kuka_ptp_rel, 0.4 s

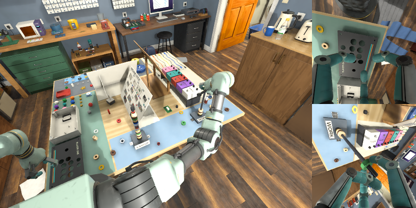R joints 27 58 35 69 74 -105 15, 444 -786 275, 60 -27 -75, 68 -32 66, 36, tips 0 29 102, 22 10 148, -21 11 148. L joints 70 38 -75 116 119 -122 67, 433 160 161, -1 0 -100, -65 76 0, 44, tips 0 30 133, 26 -15 133, -26 -15 132. Torso joints 418. Base. Camera -76 -236 857, 66 -27 -70, -42 -91 -5

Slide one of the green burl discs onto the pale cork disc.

R: PTP_REL {A1 -5.37, A2 -6.26, A3 3.57, A4 -3.69, A5 -6.73, A6 11.90, A7 -10.08}
R: GRIP(20.5)
L: PTP_REL {A1 -0.12, A2 0.01, A3 0.03, A4 -0.01, A5 -0.13, A6 0.03, A7 -0.06}
L: GRIP(44.5)
